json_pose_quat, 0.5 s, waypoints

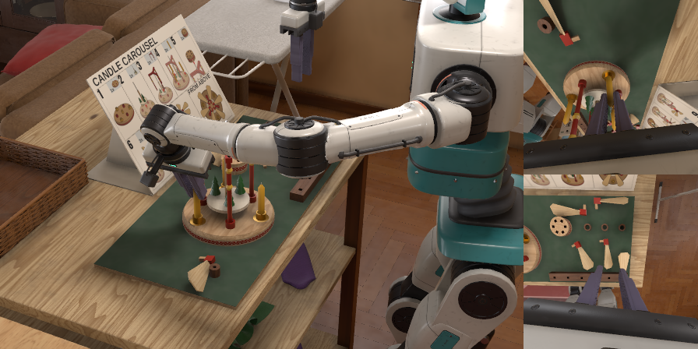R 411 -235 205, -1 1 -100, -35 -94 0, 34. L 560 177 112, -9 -50 -86, 99 -17 0, 13. Base. Camera 119 1633 1109, 17 -83 -53, -98 -20 0
{"right": {"position": [0.411, -0.235, 0.205], "rotation": [0.003, -0.984, 0.176, 0.005], "gripper": 0.034}, "left": {"position": [0.560, 0.177, 0.112], "rotation": [0.167, 0.738, 0.622, -0.200], "gripper": 0.013}, "base": [0.000, 0.000, 0.000]}

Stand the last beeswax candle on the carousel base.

{"right": {"rotation": [0.000, -0.985, 0.174, -0.001]}, "left": {"position": [0.560, 0.177, 0.102], "rotation": [0.166, 0.739, 0.622, -0.198], "gripper": 0.008}}
